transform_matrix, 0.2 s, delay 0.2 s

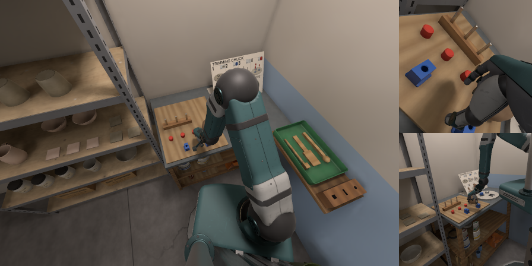R 442 263 72, 2 -3 -100, 81 58 0, 43, tips 16 7 125, 15 86 125, 7 44 74. Camera 8 184 869, 52 9 -85, 17 -99 0
matrix: -0.583 0.812 0.022 0.442 0.812 0.583 -0.029 0.263 -0.036 0.000 -0.999 0.072; gripper: 0.043; thumb: 0.016 0.007 0.125; index: 0.015 0.086 0.125; middle: 0.007 0.044 0.074

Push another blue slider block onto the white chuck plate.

matrix: -0.517 0.856 0.019 0.453 0.855 0.517 -0.031 0.229 -0.036 0.000 -0.999 0.078; index: 0.015 0.087 0.125
